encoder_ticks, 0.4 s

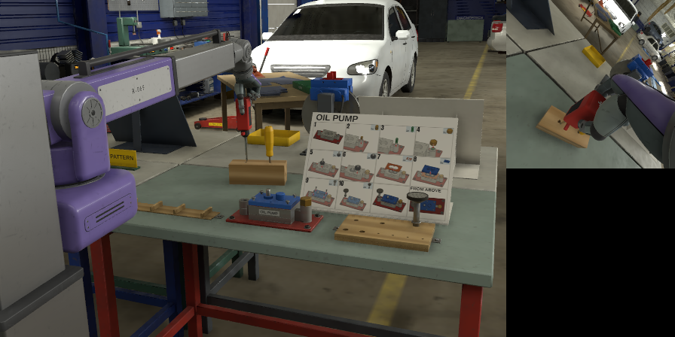R joints 5 94 304 8 -58 -14, 940 -38 256, 0 0 -100, 99 12 0, 36, tips 15 20 122, 23 72 123, 5 71 123, -8 28 66, -17 31 57. Torso joints 659. Base. Camera -799 -708 563, 90 34 -27, 34 -94 -3
2104,3121,304,2142,1387,1890,36,15,20,122,23,72,123,5,71,123,-8,28,66,-17,31,57,659,0,0,2048

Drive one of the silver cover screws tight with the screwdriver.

2097,3135,257,1990,1377,2141,21,19,59,106,21,49,117,5,50,115,-8,28,64,-16,30,58,659,0,0,2048
